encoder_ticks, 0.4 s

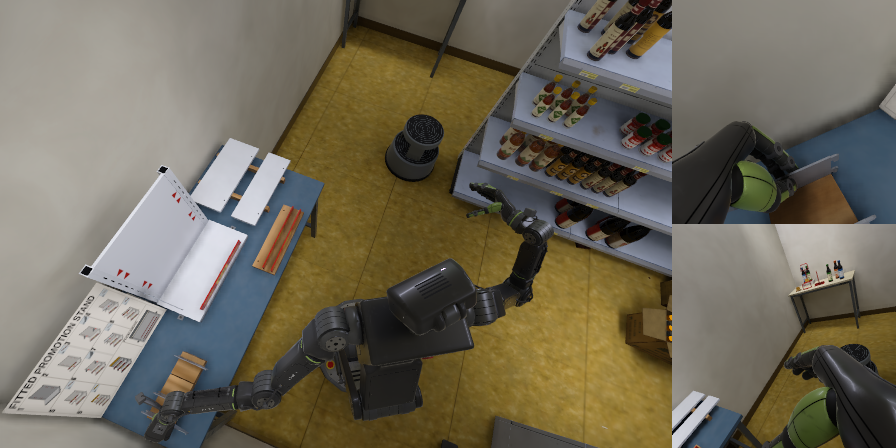R joints 10 53 42 130 85 -83 68, 388 -317 492, 36 79 -50, 92 -38 7, 96, tips 15 -12 123, 21 106 124, 4 106 125, -13 107 122, -28 104 102. L joints -36 39 84 49 10 -54 80, -147 847 74, 18 29 -94, 87 -50 1, 0, tips 15 -40 124, 25 -52 126, 6 -53 124, -10 -40 61, -21 -40 55. Torso joints 447. Base. Camera -26 292 1394, 38 -13 -91, -15 -99 8
2162,2654,2524,3523,3019,1107,2820,96,15,-12,123,21,106,124,4,106,125,-13,107,122,-28,104,102,1641,2491,3003,2601,2164,1429,2956,0,15,-40,124,25,-52,126,6,-53,124,-10,-40,61,-21,-40,55,447,0,0,2048

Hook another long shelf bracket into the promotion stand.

2161,2653,2524,3523,3019,1107,2819,96,15,-12,123,21,106,124,4,106,125,-13,107,122,-28,104,102,1587,2415,3032,2854,2166,1234,2996,0,17,-60,116,21,-41,121,5,-46,120,-10,-41,58,-21,-41,52,448,0,0,2048
